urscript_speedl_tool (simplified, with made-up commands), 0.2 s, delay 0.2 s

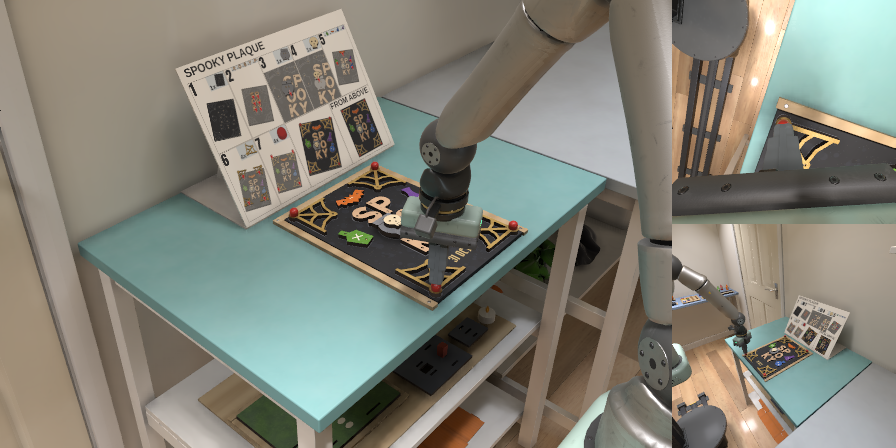R 145 691 875, 0 100 0, -95 0 31, 0. Base. Camera 1537, -1 56 83, 100 1 0

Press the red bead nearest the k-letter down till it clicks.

speedl(in_tool([-0.071, 0.006, -0.126, 0.01, 0.00, 1.14]), a=5)
rq_move(120)
set_base([0.000, 0.000, 0.00])
